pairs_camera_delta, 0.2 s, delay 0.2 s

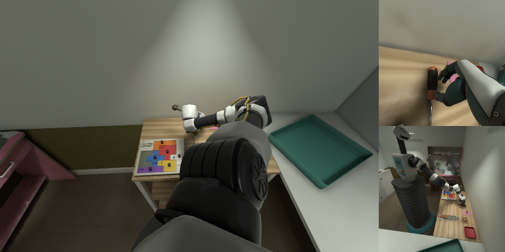R 42 -3 932, 0 68 73, 53 -62 58, 28, tips 15 26 124, 23 68 126, 6 68 125, -10 40 66, -21 39 59. Base. Head -68 47. Camera 749, 0 -67 -74

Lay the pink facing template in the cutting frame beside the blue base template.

position x=+89 y=-40 z=+43 rotation rx=+0.7 ry=+11.0 rz=+12.2 grip=+1 thumb thumb_x=+0 thumb_y=+0 thumb_z=+0 index index_x=+0 index_y=+0 index_z=+0 middle middle_x=+0 middle_y=+1 middle_z=+0 ring ring_x=+0 ring_y=+0 ring_z=+0 little little_x=+0 little_y=+0 little_z=+0 | base forward=+0 left=+0 turn_left=+0.0
